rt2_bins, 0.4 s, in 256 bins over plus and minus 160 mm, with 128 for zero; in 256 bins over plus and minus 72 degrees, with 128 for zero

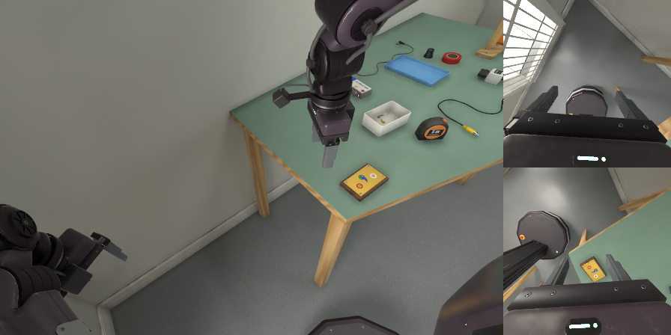R 316 -373 186, 0 1 -100, 51 -86 0, 70. L 612 46 146, 0 0 -100, 0 -100 0, 110. Base. Camera 255 11 595, 35 -54 -77, -90 -42 -12

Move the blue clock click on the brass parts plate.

0 104 111 104 128 128 182 215 128 128 128 128 128 128 0 128 128 128
